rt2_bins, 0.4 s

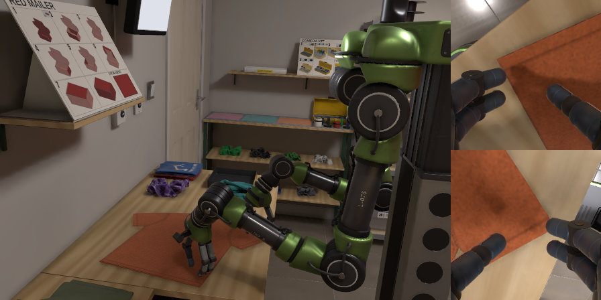R 345 -167 46, 0 0 -100, -94 -34 0, 37, tips 0 -27 146, 12 27 147, -12 27 147. L 486 110 47, 0 0 -100, 77 -64 0, 37, tips 0 28 145, 12 -26 146, -12 -26 146. Base. Camera 266 1129 678, 14 -95 -27, -99 -16 4

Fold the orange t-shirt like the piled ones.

0 131 130 117 128 128 128 181 128 128 128 128 128 128 128 128 128 129 126 116 128 128 128 180 128 128 128 128 128 128 128 128 128 128 128 128
